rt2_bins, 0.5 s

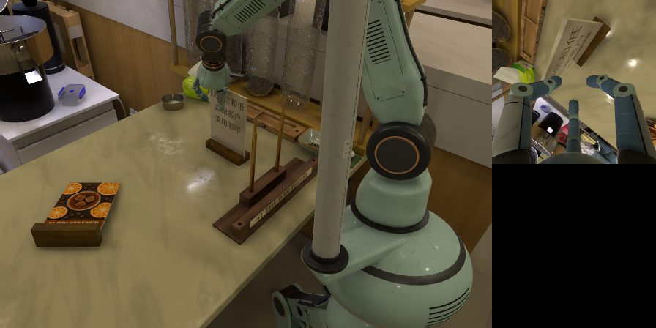R 452 211 228, 38 -17 -91, -38 87 -32, 44, tips 0 -30 147, 26 15 147, -26 14 146. Base. Camera -435 560 749, 69 -36 -63, -43 -90 3

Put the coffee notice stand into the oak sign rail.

0 141 97 153 170 122 133 175 128 128 128 128 128 128 128 128 128 128 128 128
